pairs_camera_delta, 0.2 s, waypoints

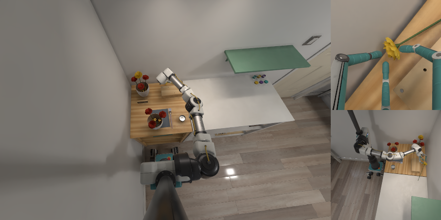R -9 -323 1213, 7 -20 98, 23 96 18, 35, tips 0 -16 200, 34 20 200, -14 8 200. Base. Camera 1852, 0 -42 -91

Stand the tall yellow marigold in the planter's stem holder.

position x=+0 y=+0 z=+4 rotation rx=+0.0 ry=-0.2 rz=-0.4 grip=+1 thumb thumb_x=+0 thumb_y=+0 thumb_z=+0 index index_x=+0 index_y=+0 index_z=+0 middle middle_x=+0 middle_y=+0 middle_z=+0 | base forward=+0 left=+0 turn_left=+0.0
